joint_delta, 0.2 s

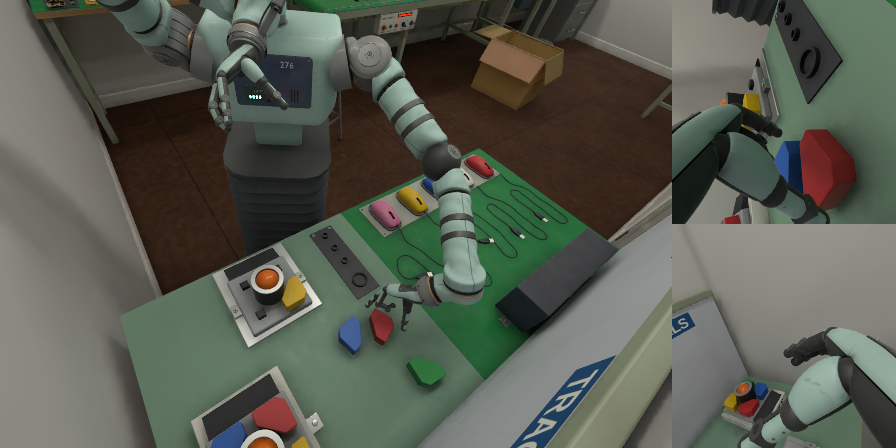R joints 140 45 -90 131 109 -111 -134, 380 3 460, 68 51 -53, 60 -80 0, 81, tips 13 -10 103, 18 89 104, 3 90 105. L joints 53 46 -49 47 145 -95 -110, 550 275 57, 40 -29 -87, 59 81 0, 58, tips 13 9 104, 13 -87 104, 6 -36 62. Torso joints 358. Base. Camera 824 80 742, -62 11 -78, 5 99 9

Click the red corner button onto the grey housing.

L497490502484496500487491t500494501i499508501m500500499 B500500500
